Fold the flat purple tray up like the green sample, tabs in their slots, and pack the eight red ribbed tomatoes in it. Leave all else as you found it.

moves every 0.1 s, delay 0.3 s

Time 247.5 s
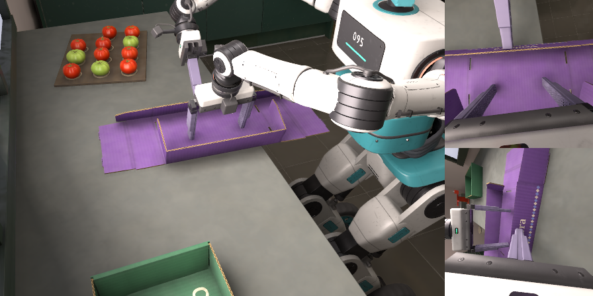C540 R484661495518567428482574564000e526605594 L497670473487594533593500536128e556597396

R450506507513507512500
R451507502514506512524
R452510498515504512500
R453512495515503511500
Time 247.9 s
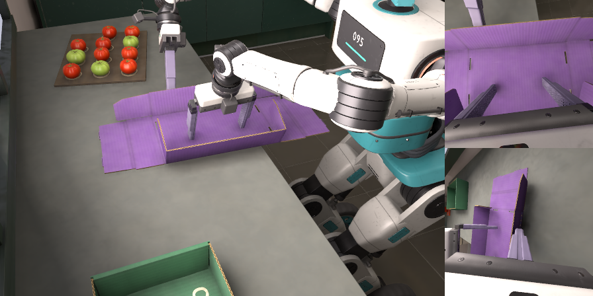C540 R461661502499580440478558578000e521598584 L497670473487594533593500536128e556597396

R460512494514503509500
R469510493511502507525
R481505491506501505500
R493500488502501502528
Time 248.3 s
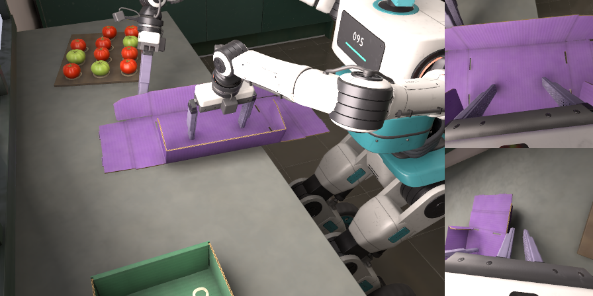C540 R443664501484589457475539589024e517597570 L497670473487594533593500536128e556597396

R502498487
R508498488500500500522e503489499
R514497491e505484506
R519497493500500500511e506485513
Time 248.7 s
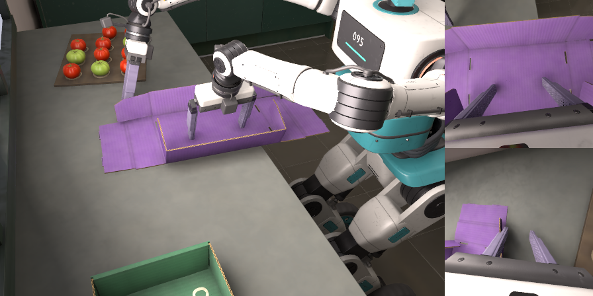C540 R435665497477591466474528593073e515598557 L497670473487594533593500536128e556597396

R522498497
R525500500
R526501504
R527502506500500499481e508493525
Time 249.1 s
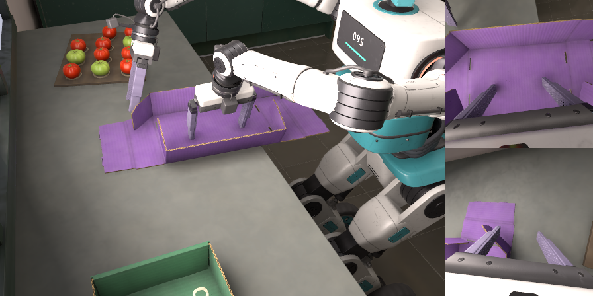C540 R441664493477591467474527593103e516593560 L497670473487593533593500536128e556597396

R527501507e508495525
R526501507500499499460
R524502506500499499460
R520503505500500499460
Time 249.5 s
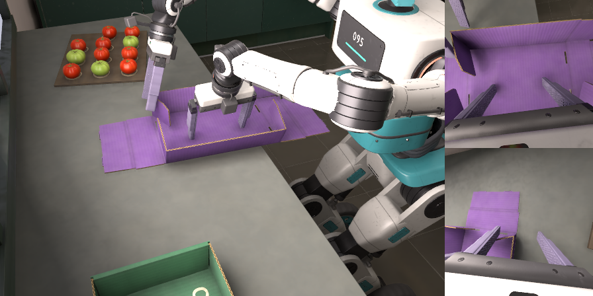C540 R452664494476591467475527593103e520588569 L497670473487593533593500536128e556597396

R513502504500500499460e504499510
R507501503500500500460e502501507
R503501501500500500460
R500501500500500500460
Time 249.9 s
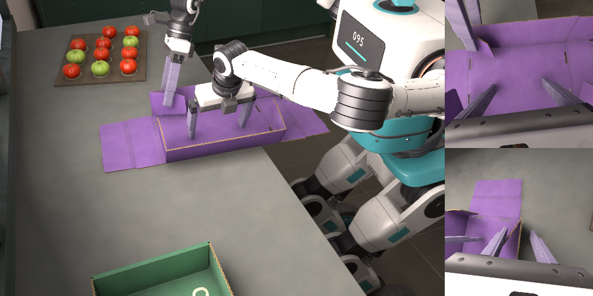C540 R463664497477591466475528593063e524585577 L497670473487593533593500536128e556597396

R498501500500500499471
hold
hold
R497503503501500500500
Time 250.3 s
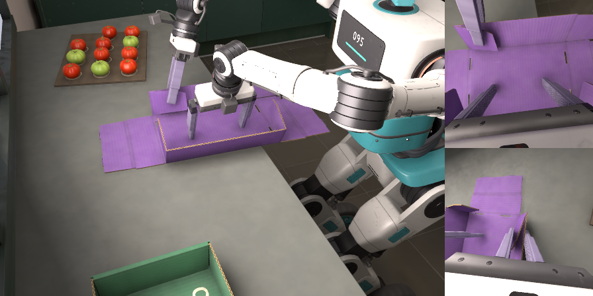C540 R465664498476591466475528593023e524585579 L497670473487593533593500536128e556597396

hold
hold
hold
hold
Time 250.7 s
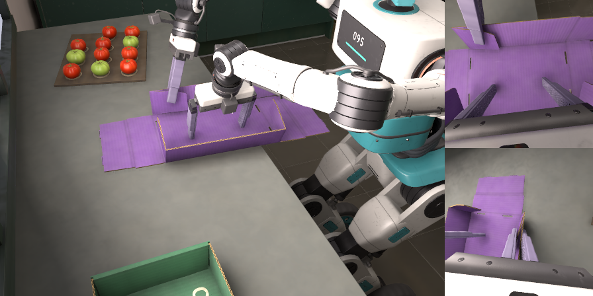C540 R465663497478591465474529592012e524585579 L497670474487593533593500536127e556597396

hold
R497502502502500500510
R497501501502500500507
R497497501
R497485504501500500500
R498473507
R499471511
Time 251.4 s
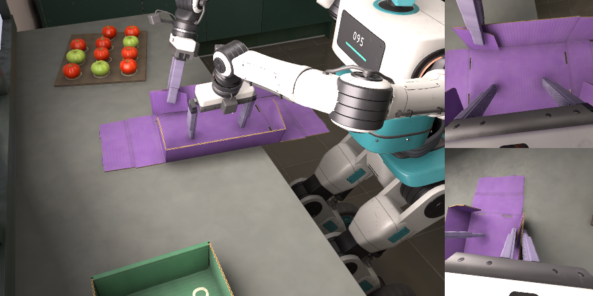C540 R465663498477591466475528593023e524585579 L497670474487593533593500536127e556597396

R503478514
R517491522501499496500
R532502530502497491500
R540510533503497489500
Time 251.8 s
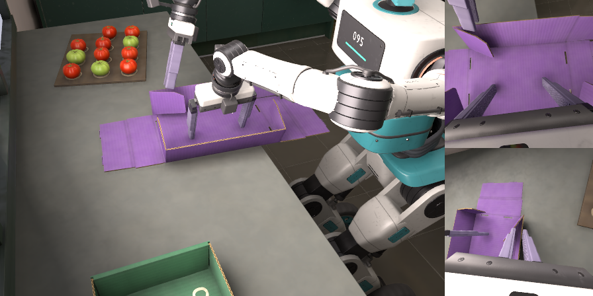C540 R465652501477591466474528593019e526583581 L497670474487593533593500536127e556597396

R543512531503497490500
R546514526503497490500
R547515522503497491500e515513526
R549516517503498492500
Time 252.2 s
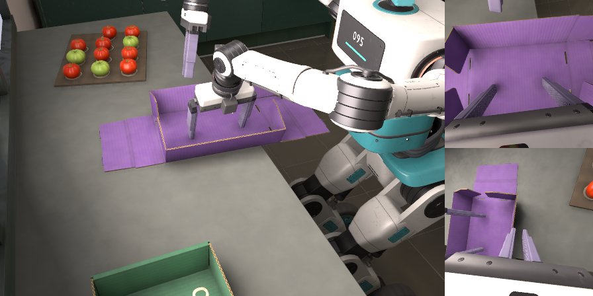C540 R481653515490595469474528593019e534584596 L497670474487593533593500536127e556597396

R550515513502498493500
R551515510502498493500
R551515509502498493500e513518520
R550515509502498493500e512519518
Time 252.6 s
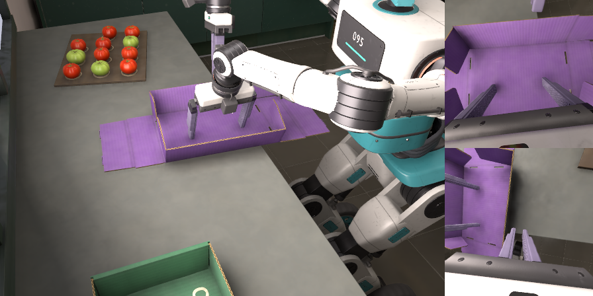C540 R500659523500596472474527593019e539588604 L497670474487593533593500536127e556598396

R548515509502498493503e513514516
R540512507501499494500e511509510
R529508504501499496523
R521502495
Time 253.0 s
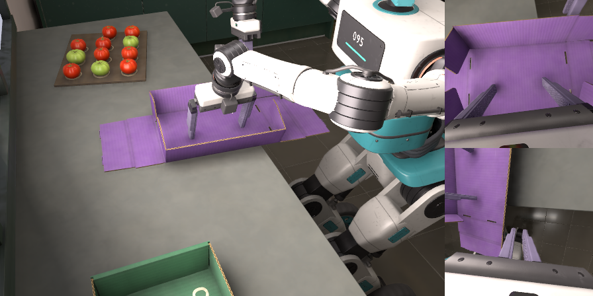C540 R522665527509596474474527593019e545595613 L497670474487593533593500536127e556598396

R515497486500500499540
R507495482500500499534
R499495481500500499533
R491496482
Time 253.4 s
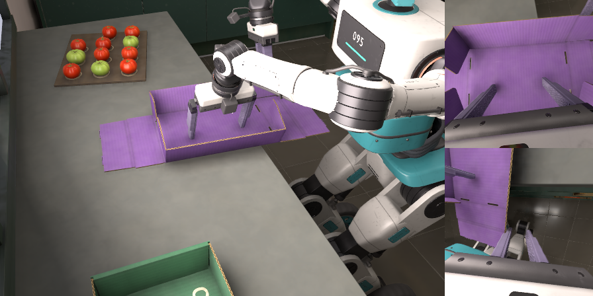C540 R535667527513596475474527593049e548598616 L497670474487593533593500536127e556598396

R485497484500500499511
R480498486
R476499487
R474500490
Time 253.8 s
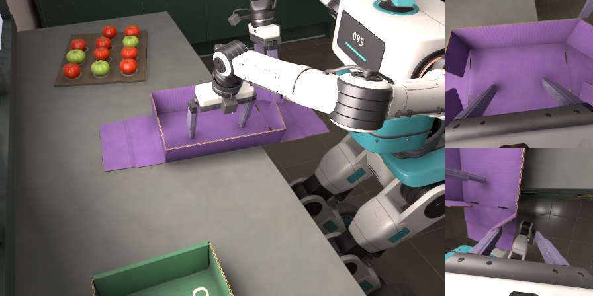C540 R534665519514596476475527593102e543592609 L497670474487593533593500536127e556598396

R472501492499500501480e491495487
R472501492
R472500492500500500460
R475501493500500500460
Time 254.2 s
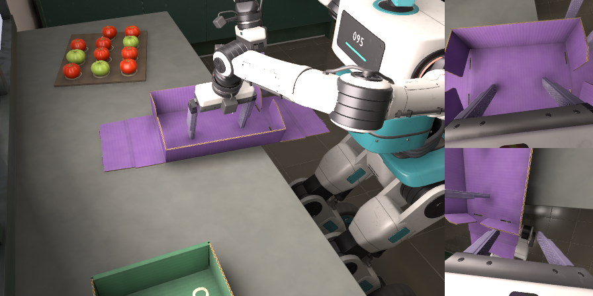C540 R524664514515596476475527593103e537590602 L497670474487593533593500536127e556598396

R478501494500500500460
R485501497500500500460
R491501498500501500477
R494501499500501501500
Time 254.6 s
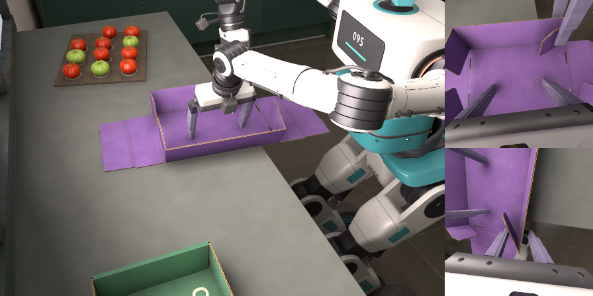C540 R513664511514596475474528592042e532589597 L497670474487593533593500536127e556597396

hold
hold
hold
hold
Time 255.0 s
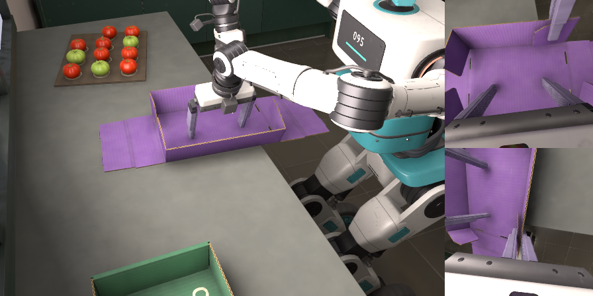C540 R511664510515596475474528592011e531589595 L497670474487593534593500536128e556598396

R490501498499503509513
R483500495497506516500
R465500491495507520500
R448499487494508520507e501496498
R451500489496506516500e498496494
R460500492497504513476e497498494
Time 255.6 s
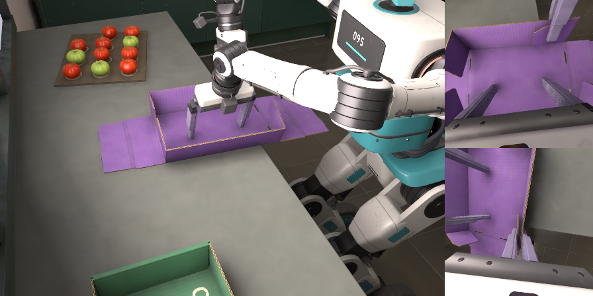C540 R509664509505596473473527592012e532588596 L496669474486593534593500537127e556598396

R475501495498503508500 L504514498
R488500497 L504510498498501499484
L504499498
L504485498498501499473
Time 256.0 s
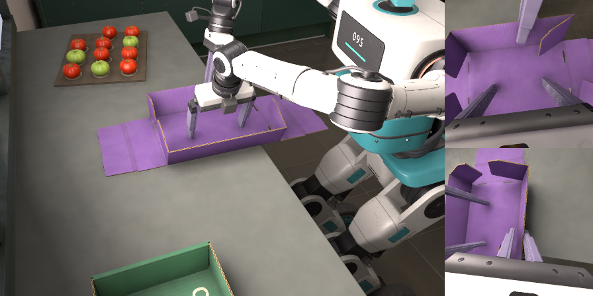C540 R489664505480592467474527593024e532587595 L496670474487593534593500536127e556598396

R496501500501499500500 L501464500
R497500499502495500500 L500450500499500500489
R494499496503491500500 L503450496
R491499494503487501500 L507456492500499500491
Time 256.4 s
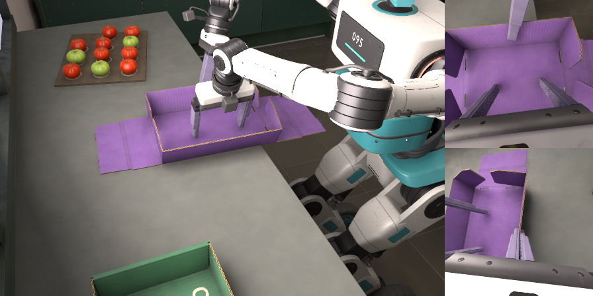C540 R486664504477591466474528592002e531588594 L497667473488594532594500535103e556596396

R490499493504484502500 L510469488503494497500e514486489
R490498492504483502500 L513483485506489494491
R491500490504483502500 L517493481507486492500
R491500489504483503500 L520499478507485492492
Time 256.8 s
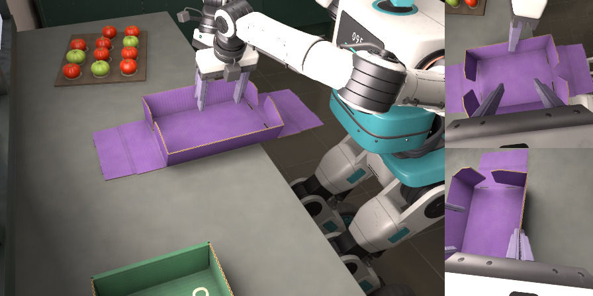C540 R483663502481592466461524589002e529588591 L499646472488594532593500536083e559588396

R491500489504483503500 L521501477507485492500
R492500489504483503500 L521501476507485492491
R494501488504483504500 L521501476507485492500
R495500488503483504500 L521501476507485492491
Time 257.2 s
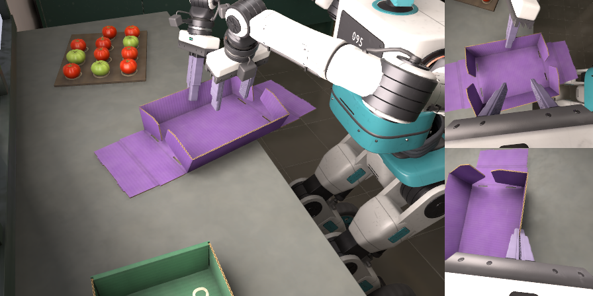C540 R479663498486594467439518577002e525590585 L506642464490592538584487553066e567587387

R495500487503482504500 L521501475507485492500
R496500486503482504500 L521502475507485491491
R497501486501483502500 L521502476507485491500e532509481
R497501487500483501500 L521501476507485492492e534509483
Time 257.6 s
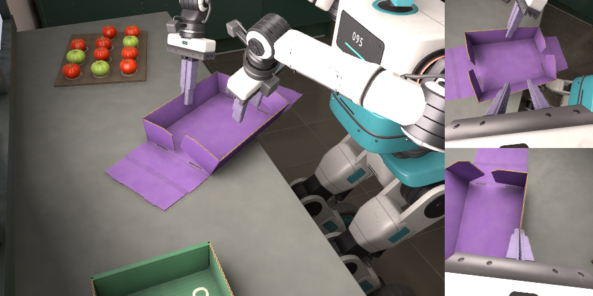C540 R476662492491595469418510556002e520592577 L516642452490588547565469570048e583592372

R498501486500482501500 L521501476507485492500
R500500485501482501500 L521501475507485492491
R501500485501483500500e495503480 L521501475507486492500
R501500486500483500500e496502480 L520501475506486492478
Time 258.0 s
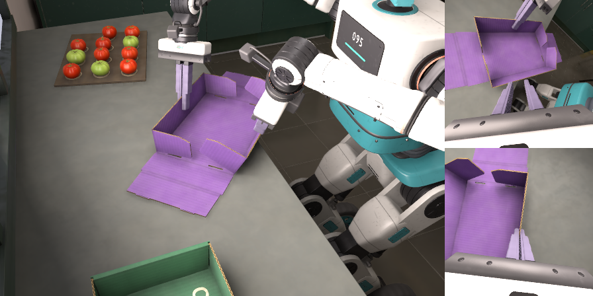C540 R475663487496595468407508535002e518594572 L524642443489584554545456578031e594595366

R502500486500483501500e496504480 L520501475506485492500
R503500485500483501500 L520501475507485492500
R505501485500483501500 L521501475507485492500
R506502486501483500500 L520502475507485491500
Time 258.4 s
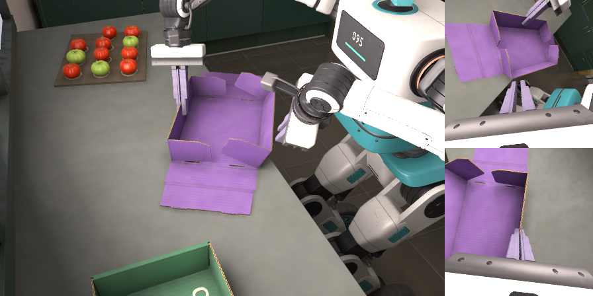C540 R475662480504595468401508509002e516597563 L534642432486579560522444580001e610602360

R506502487501484501500 L518504477507485492500
R506503488500485501500 L516508479506486492500
R505502491500489500500 L514514483505489493500
R503501494501493500534 L511522486504492495500
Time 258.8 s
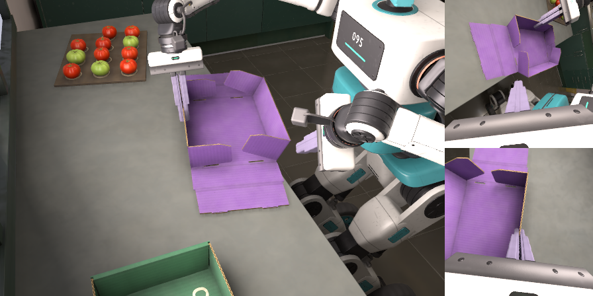C540 R477663474512595470402507482002e514599554 L543643421480574564496434575000e626611359

R499501497 L507536490
R495501498501499501540 L504546494500499499500
R493500498500500501540 L502543498
R495496498500500501540 L501532499
